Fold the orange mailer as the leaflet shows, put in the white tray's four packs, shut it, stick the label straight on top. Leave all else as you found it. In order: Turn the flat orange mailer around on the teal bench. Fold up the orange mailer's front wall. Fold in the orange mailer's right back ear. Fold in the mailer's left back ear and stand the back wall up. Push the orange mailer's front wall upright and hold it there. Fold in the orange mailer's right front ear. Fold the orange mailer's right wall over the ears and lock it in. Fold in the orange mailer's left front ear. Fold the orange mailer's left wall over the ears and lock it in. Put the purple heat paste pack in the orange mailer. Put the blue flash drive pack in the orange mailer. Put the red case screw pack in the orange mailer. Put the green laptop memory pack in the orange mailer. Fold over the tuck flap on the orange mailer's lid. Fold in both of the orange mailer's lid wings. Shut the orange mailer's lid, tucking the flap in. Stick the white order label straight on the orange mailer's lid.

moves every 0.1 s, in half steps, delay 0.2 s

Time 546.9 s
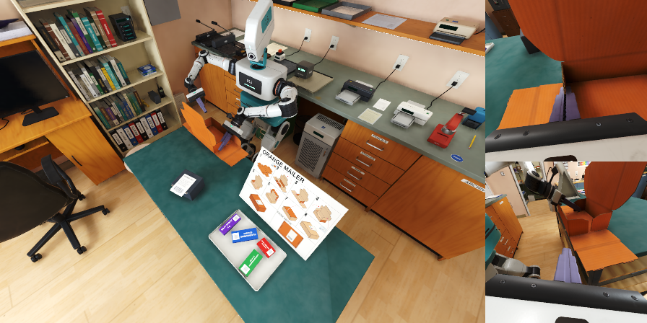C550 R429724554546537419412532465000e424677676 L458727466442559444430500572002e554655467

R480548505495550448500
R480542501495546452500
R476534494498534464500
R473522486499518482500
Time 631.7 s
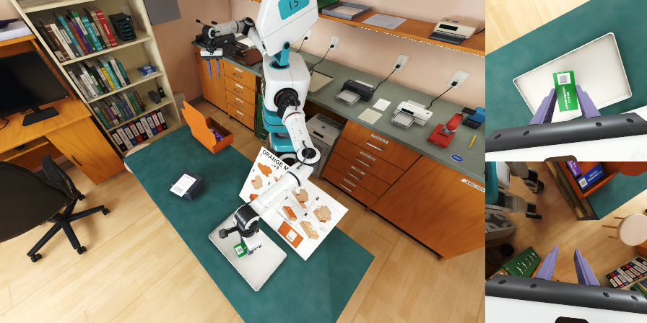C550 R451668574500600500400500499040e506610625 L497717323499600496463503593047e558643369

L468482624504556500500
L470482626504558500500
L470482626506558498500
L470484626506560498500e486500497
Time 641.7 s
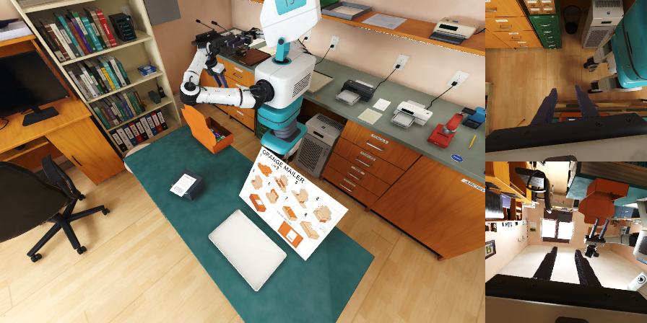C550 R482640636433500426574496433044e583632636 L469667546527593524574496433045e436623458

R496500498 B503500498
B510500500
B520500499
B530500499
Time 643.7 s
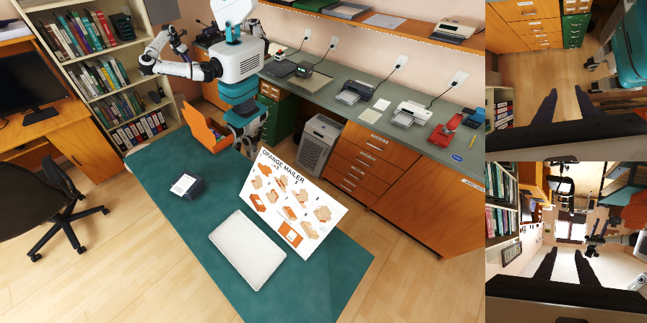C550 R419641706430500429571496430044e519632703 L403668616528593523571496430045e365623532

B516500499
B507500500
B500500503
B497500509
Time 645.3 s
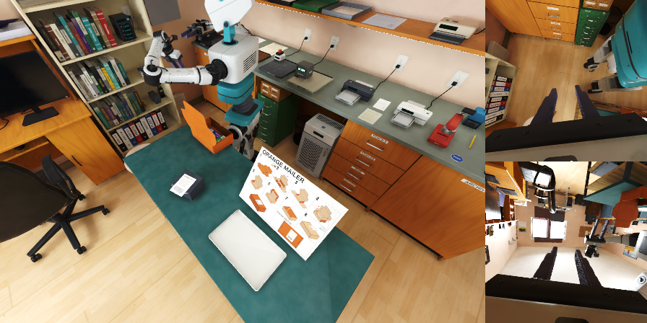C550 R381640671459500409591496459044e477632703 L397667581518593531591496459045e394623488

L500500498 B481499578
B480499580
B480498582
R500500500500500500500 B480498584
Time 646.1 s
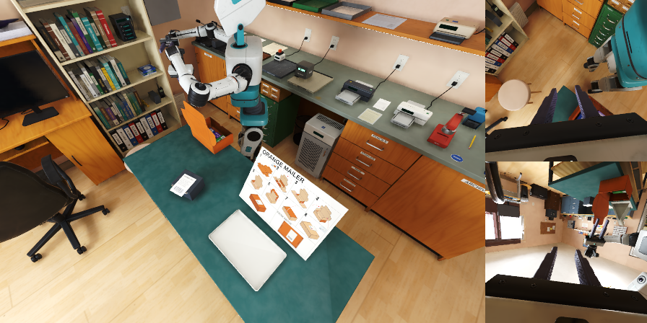C550 R365640606505500400600496505044e434632674 L419667532502593536600496504045e463623446

B480498581
B480498579
B481499576
B483499572
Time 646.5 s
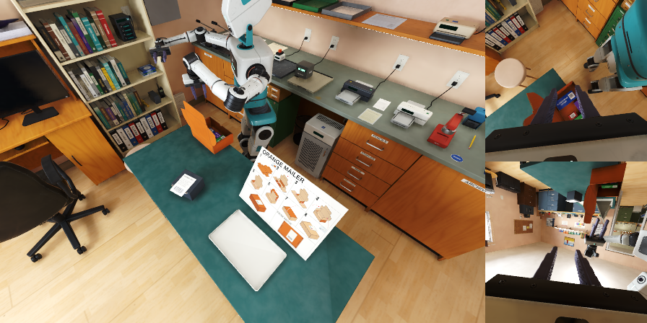C550 R371640565532500405595496532044e420632653 L443667510492593535595496531045e504623439

R500500500 B484499568
B484499564
B485499560
B487499555
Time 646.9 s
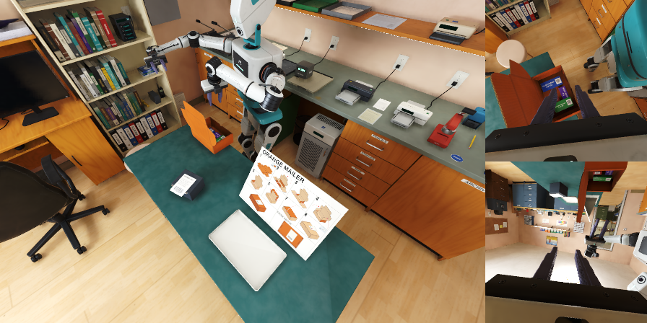C550 R381640539549500413587496549044e412632632 L462667499486593533587496548045e539623441

B488500549
R498502502 B489500543
B491500537
L498500502 B493499531
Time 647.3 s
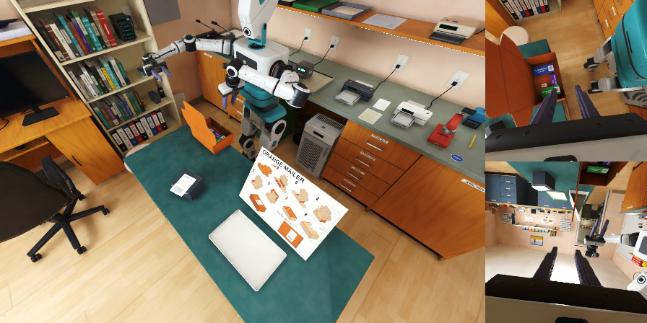C550 R393640519562500422578496562044e409632617 L480667492480593530578496562045e564623447

B494500524
R496500502 B496500518
B498500511
hold
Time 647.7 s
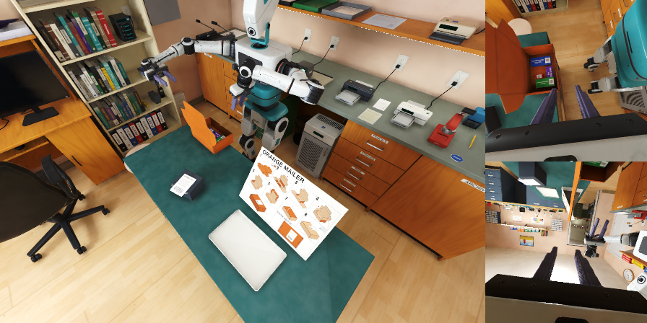C550 R401640509569500428572496569044e408632609 L490667490478593529573496568045e576623451

R498502502
hold
hold
hold
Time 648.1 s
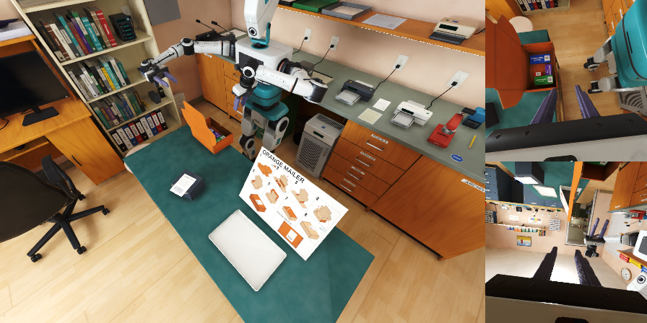C550 R402640508570500428572496570044e408632609 L491667490478593528572496569045e576623452

hold
hold
R500504500 L500504500
R500518500e500518500 L500518500e500518500
R500534500e500536500 L500534500e500536500
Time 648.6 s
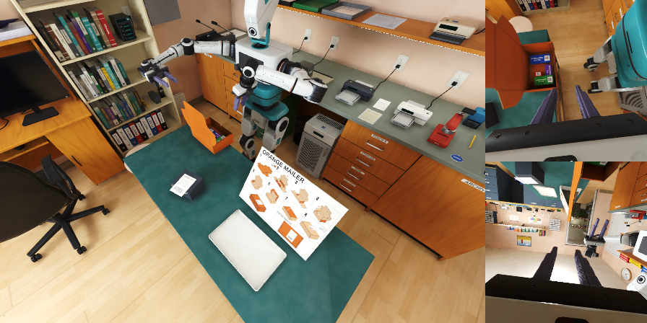C550 R402641508570500428572496570044e408632609 L491668490478593528572496569045e576623452

R500548500e500546500 L500546500e500546500
R500552500e500548500 L500552500e502548500
R500552500e500548500 L500554500e502548500
R500548500e500548500 L500550498e500546500
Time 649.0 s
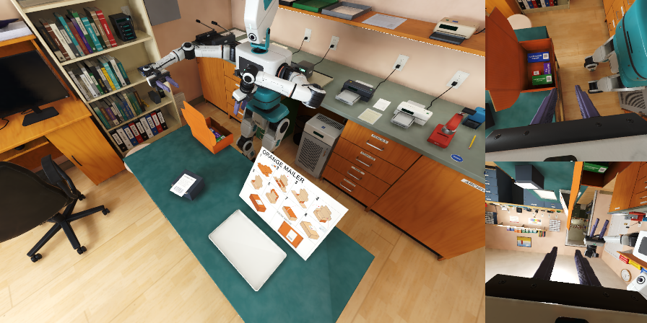C550 R402650508570500428572496570044e408641609 L491677490478593528572496569045e577632452

R500546500e500546500 L500546500e500546500
R500542500e500544500 L500542500e500544500
R500532500e500538500 L500532500e498540500
R500516500e500522500 L500516500e498524500
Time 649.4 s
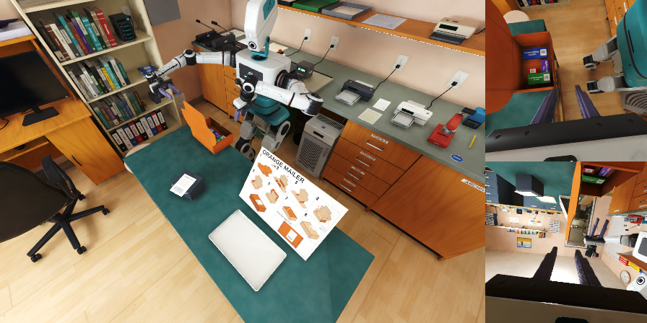C550 R402661508570500428572496570044e408651609 L491688490478593528572496569045e577642452

hold
hold
hold
hold
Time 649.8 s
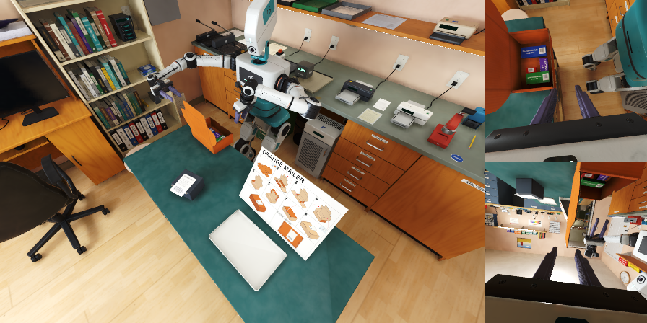C550 R402662508570500428572496570044e408654609 L491690490478593528572496569045e576645452

L490502475
R500500500 L475502446
L459506417498502502500
L449508396498504504500
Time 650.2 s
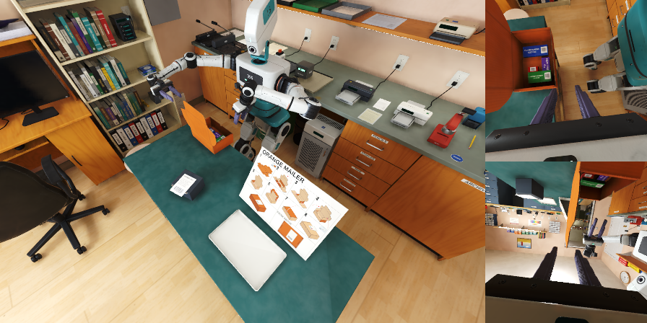C550 R402663508570500428572496570044e408654609 L489690484478593528572496569045e575646451

L445508384498502504500
L448506382496502504500e450498501
L443504390496502502500e433492506
L438498402498502498500
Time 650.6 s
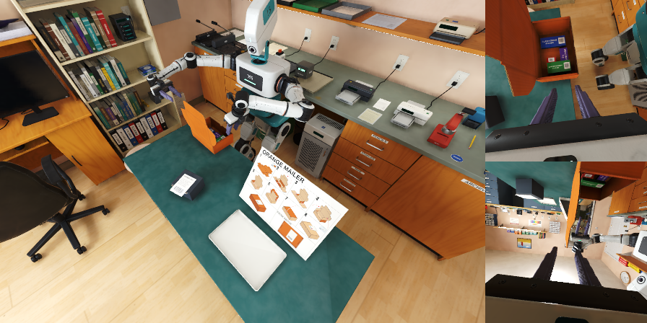C550 R402663508570500428572496570044e408654609 L477691460476593528574498568045e566647451

L438496432500500496500
R502500498 L438496466500500498495
R515500491500502500500 L441504510
R529502480500504500500 L449512541498500500500
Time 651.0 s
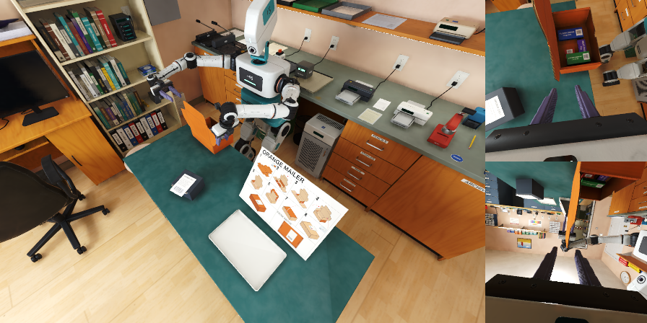C550 R402663508570500428572496570044e408654609 L464691445478593530574496567045e546646454

R545502463500506500500 L470510534
R554502447500506500497
R558502440 L498500500
R554500441
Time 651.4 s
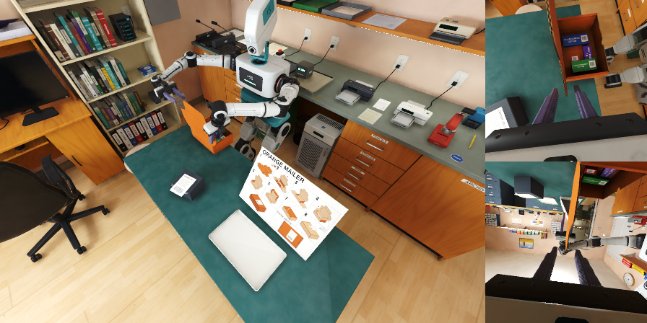C550 R412663499567500426574496567044e408653611 L458693451479593529574496567040e541646456

R541500455500500500496e502494474
R526500470500500500460e503492482 L500500500500500500460
R513500485
hold
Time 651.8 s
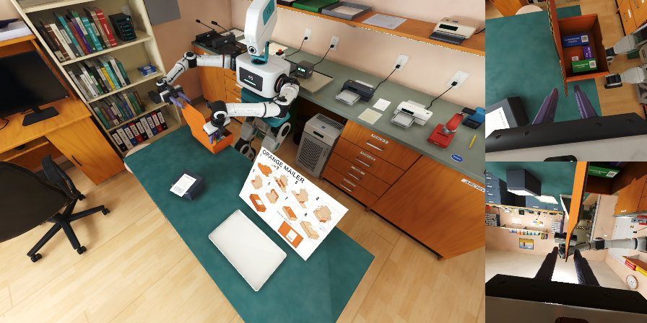C550 R420663490567500426574496567019e409652607 L457692451479593529574496567040e541646456

hold
hold
hold
hold
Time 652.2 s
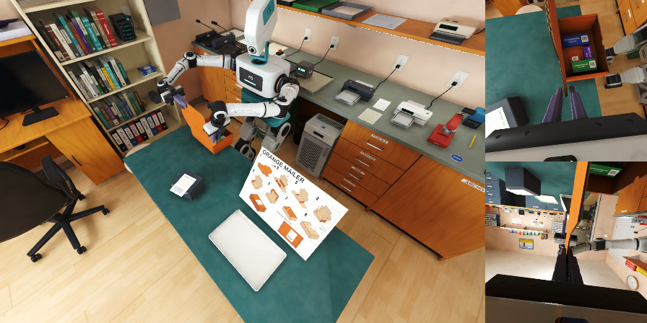C550 R421663490567500426574496567002e409652606 L457692451479593529574496567002e541646456

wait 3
R504500504491500509500
R507502509483500519500 L500502500
R513504513470500532500
R519508517459500545500
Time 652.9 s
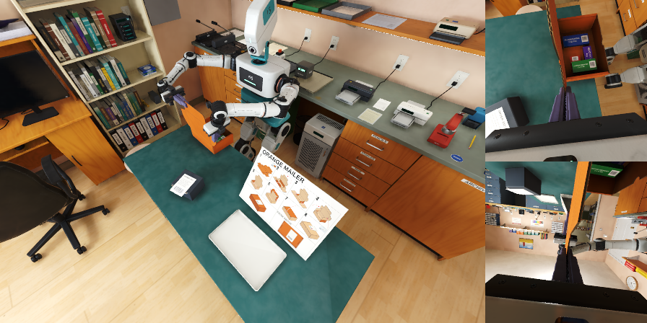C550 R421663490567500426574502567002e409653608 L457692451479593529574497567002e541646456

R523514522448500557500 L500502500500500500500
R525520524440500566500e498522536
R523526522437498570500 L502502502
R519532519437498570500 L502502502500498500500
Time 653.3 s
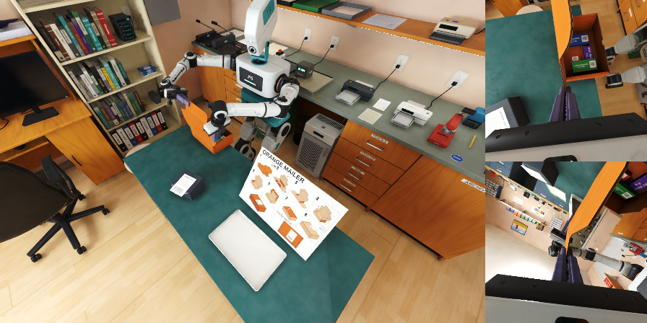C550 R426665495567500425562557555002e408656615 L457692451478593528575498567002e541646456

R515536515437500570500
R511540511435500572500
R506542504437500570500
R500542500437500570500e502538498
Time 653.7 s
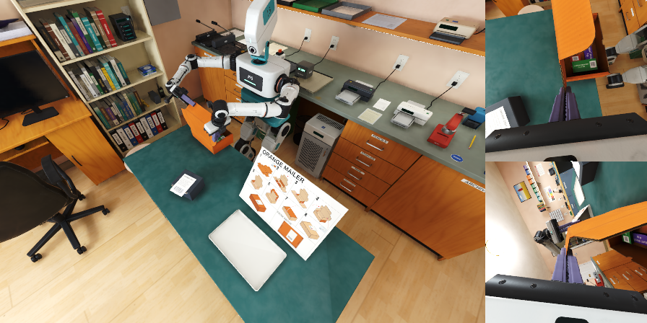C550 R430671498567500426526594523002e408664620 L458692451477593527574499567002e542646456

R496540496437500570500e503534492
R493538491439500568500e503536486
R489534489444500564500e503534482 L500502500500502500500
R487528487448500561500e503528480
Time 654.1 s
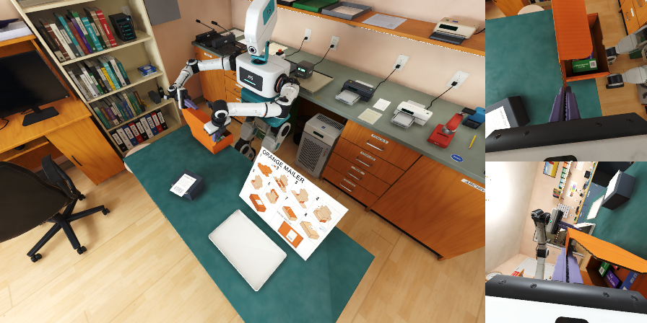C550 R429680498567500426469591471002e408672618 L458692451477593527574498567002e542646455

R487522487455500551500e503522480
R489516489463500540500
R492510493480502523500
R498502498496502506500
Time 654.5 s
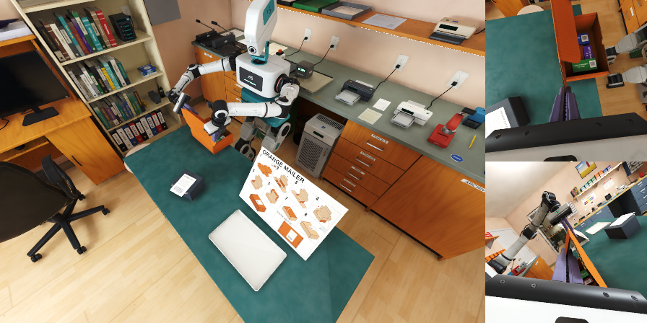C550 R427685495568500426440558445002e409678614 L458692451477593527574499567002e542646455

R506494504515500483500
R511486509535500462500
R515474513554500439500
R517464515569500424500
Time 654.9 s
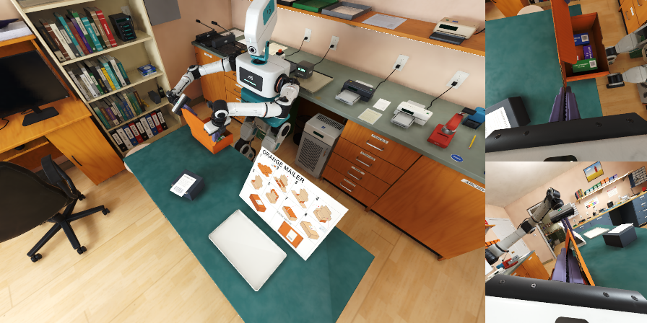C550 R427684496567500426444565449002e409677616 L458692451477593527574499567002e542646455

R511460511571500420500e495452518
R506462504565500428500
R502476502539500456500
R500492500513500485500
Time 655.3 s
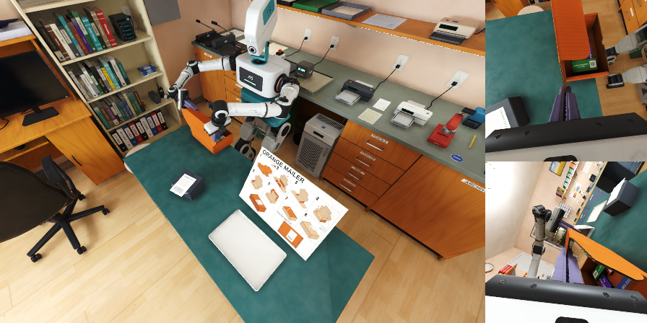C550 R430676499567500426497600497002e408667620 L458692451477593528574498567002e542646455

R500500500
hold
R500502500500500500533
hold
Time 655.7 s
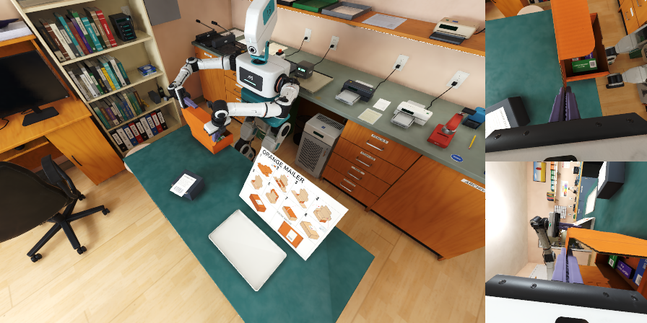C550 R430675499567500426504600503002e408667620 L458692451477593528574498567002e542646456

hold
hold
hold
hold
R496498502
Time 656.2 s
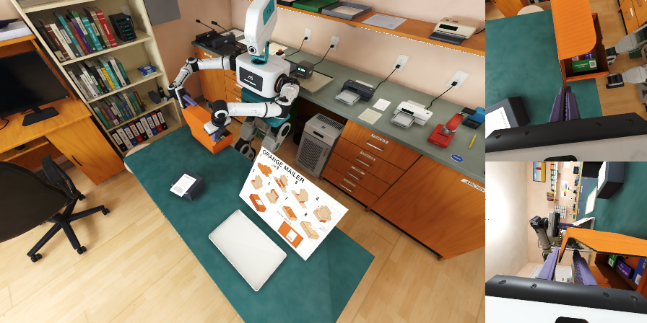C550 R430675499567500426504600503035e408667620 L458692451477593528574498567002e542646456

R481498521502500498500
R461498542
R452498553502500496500
R452498553502500502500
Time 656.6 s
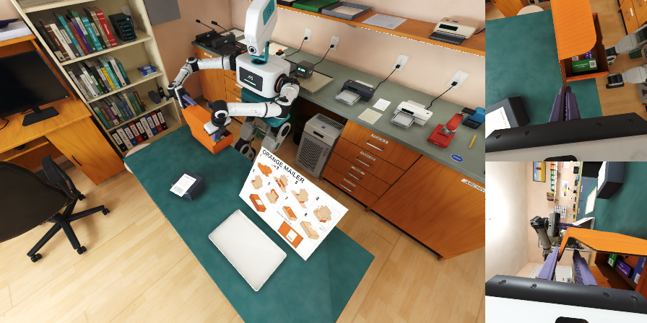C550 R427675502567500426505600504035e408666623 L458692451477593528574498567002e542646456

R455502551498502530500
R455508547494504558500
R457514541493500570500
R456520531493494572504
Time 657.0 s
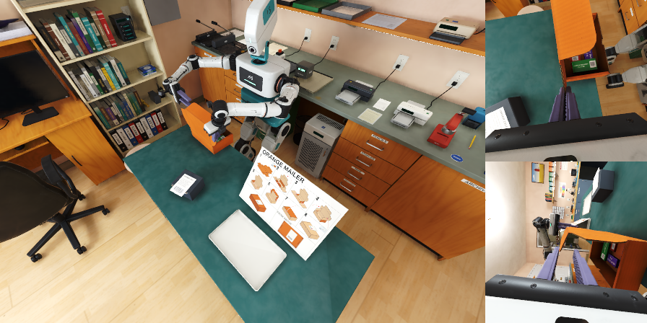C550 R416675515564513424484599503035e409663631 L458692451477593528574498567002e542646456

R459524519495480570500e497464480
R461526511502470568507
R464528504504464566500
R464532502504464566510
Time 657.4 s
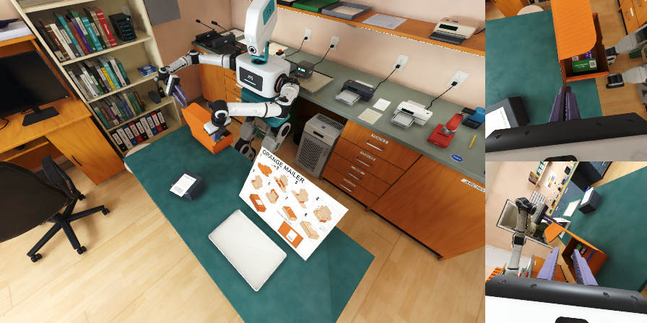C550 R408679520559539429441581495035e409656628 L458692451477593528574498567002e542646456

R464532498504464566500
R468530496504462564500
R483524491506456559500
R495516488509450553500
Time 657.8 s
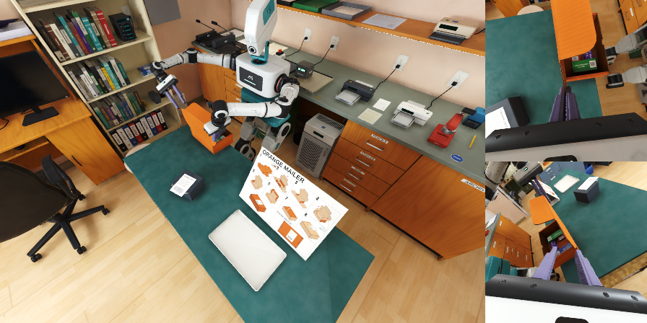C550 R400686520549568446413544476045e409650617 L458692451477593528574498567002e542646456

R503512486513446551500
R505512482513450549497
R514512475508464537500
R522512469505478522495
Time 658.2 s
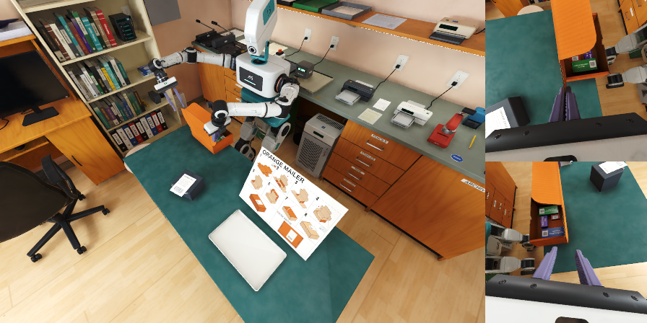C550 R399689517534588467418511444045e411643603 L458692451477593528574498567002e542646456

R526514468501490510500e510486477
R528512468500496502460e507494480
R517506481
hold
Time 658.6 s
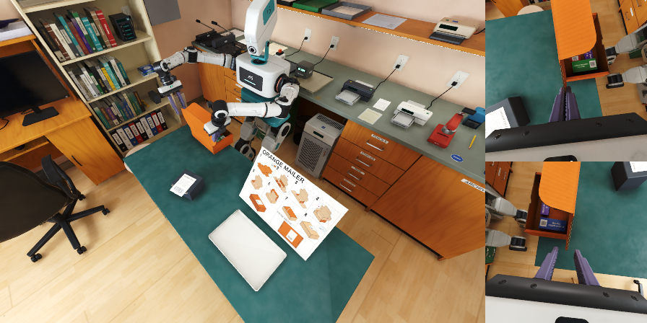C550 R404692510525593475426502433020e413640597 L458692451477593528574498567002e542646456

R500500500
hold
hold
R506500502500516500500 L506502504500484500500
R512502507500534500500 L511502511500466500500
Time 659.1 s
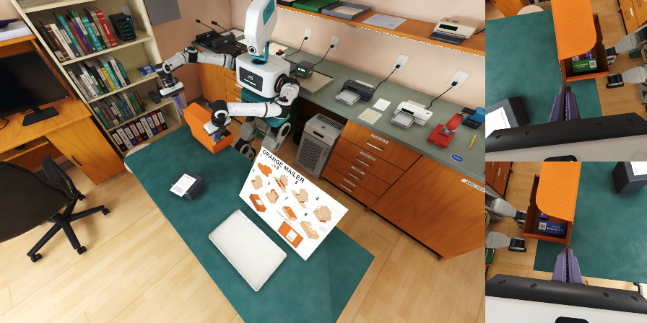C550 R405693509525593475426502433002e413641596 L458692451477593528574498567002e542646456

R521502511500552500500 L515502519500448500500
R527502512502568500500 L514502525500432498500
R533502510502578500500 L512502531500420498500
R538500504502584500500e514458527 L510502535500414498500e536468502
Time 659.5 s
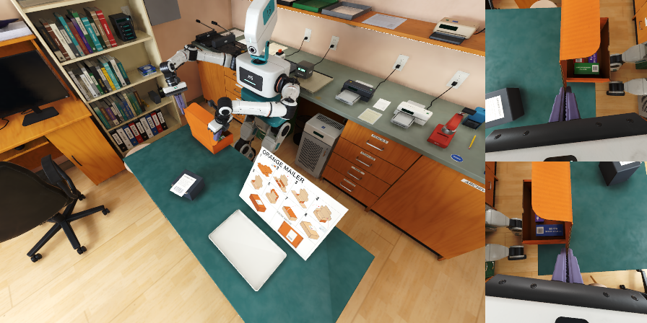C550 R408692511516593468409501458002e412638607 L460692454470593519552499586002e554645453

R538500498502586500500e522448501 L504502538500412498500
R539500492502586498500e528444476 L498502538500414498500
R535500488504584498500 L492502536500418496500
R531500484504578498500 L488502533500422498500
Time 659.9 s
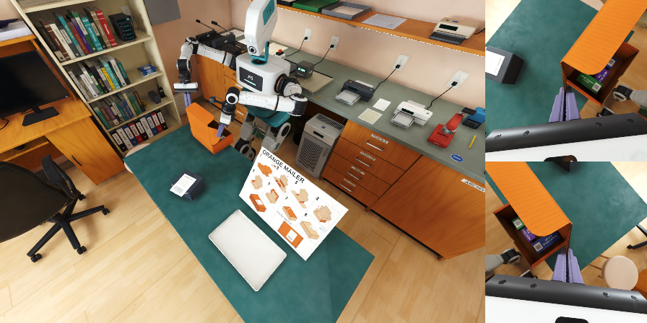C550 R417692512491593466404501528002e416627610 L462692462465594494482500598002e559638454

R523502483502566500500 L486502527500434498500
R519502485502554500500 L487502519500448498500
R511502487500536500500 L489502511500464500500
R505504492498520502500 L492504505498480502500
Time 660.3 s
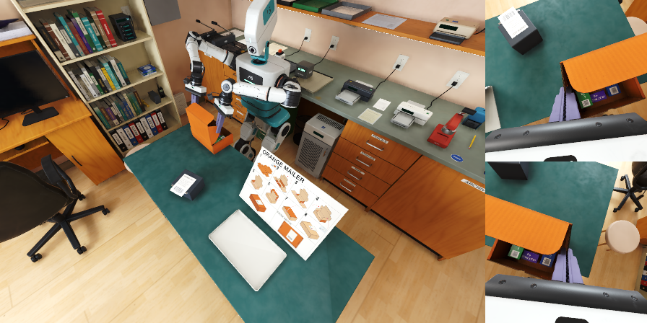C550 R422692509476594474427500568002e423619598 L459692468472594479440500580002e548631459

R498506494496508506500 L494506500496492506500
R494508494491502509500 L492508495491498509500
R491510491487500513500 L491510491487500513500
R487512489485500519500 L487514489485500517500
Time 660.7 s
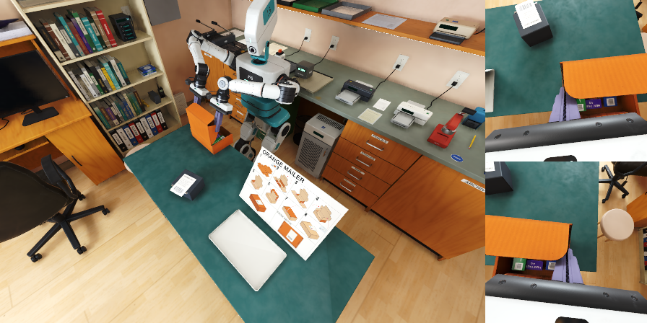C550 R423693507470592475437500578002e425617596 L458693469472592472429500571002e547630460

R483516485480500523500 L485518485480500523500
R481520483478500527500e509490493 L483520483476500525500e508504497
R481522483476502527500e509494485 L481524483476500527500e500508496
R481524483476502527500e506504476 L479524481476500527500e494516494
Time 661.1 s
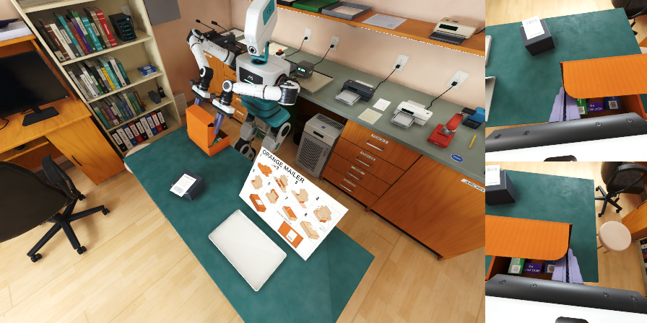C550 R420696505457582463437501577002e426616597 L455696466459582460429499571002e549631458

R481524483478500527500 L481524483476500527500
R483524485480500525500e486532469 L483524485478500525500
R487522489483500521500e478546472 L487522489483500521500
R491518491485500517500e483540477 L488518493485500517500
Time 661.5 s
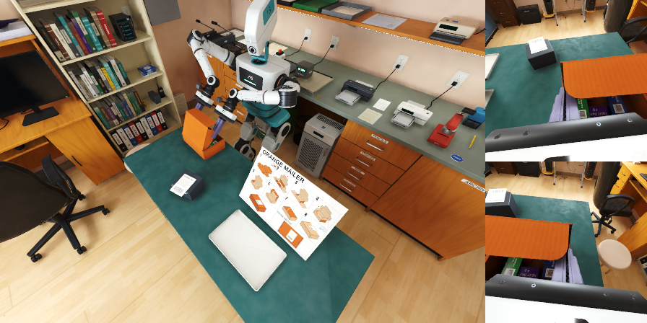C550 R416701501442564450436502577002e425619591 L451701462444564447430498571002e547636457

R494510496491500509500 L494510498491500509500
hold
R500500498
hold
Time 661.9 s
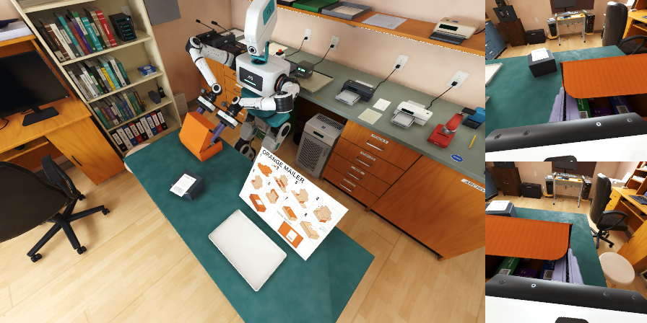C550 R414704500436553444436503577002e423625588 L449704461438553442430497571002e545640456

R500502498500500500514
hold
hold
hold
hold
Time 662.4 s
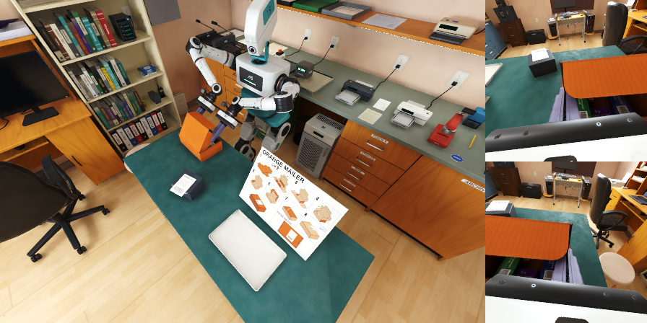C550 R414704500436553445436503577007e423625588 L449704461438553442430497571002e545640456

hold
R502498502
R515498515500500496500
R530496528502500494500
